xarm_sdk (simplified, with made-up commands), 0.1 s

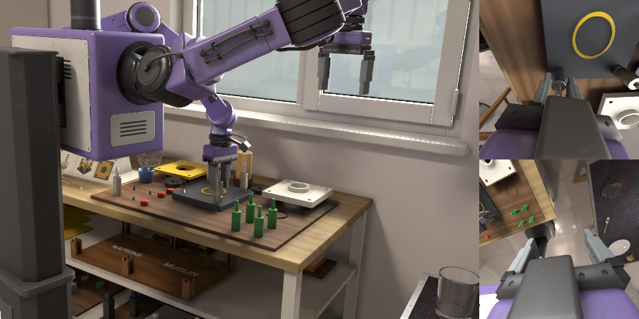R 450 -400 419, 0 0 -100, 0 -100 0, 94. L 476 -5 90, 0 1 -100, 100 -9 0, 33. Base. Camera -537 -947 515, 74 63 -24, 66 -75 4
right.set_servo_cartesian([450.2, -400.4, 418.9, 179.9, -0.1, -0.1])
right.set_gripper_position(850)
left.set_servo_cartesian([476.3, -5.1, 89.7, 179.9, -0.4, 84.6])
left.set_gripper_position(296)
base.move(0.0, 0.0, 0.0)

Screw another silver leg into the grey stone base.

right.set_servo_cartesian([450.3, -399.9, 418.8, 179.9, -0.1, -0.1])
left.set_servo_cartesian([476.8, -4.3, 89.6, 179.9, -0.4, 98.6])
left.set_gripper_position(0)
base.move(-0.1, 0.0, 0.0)
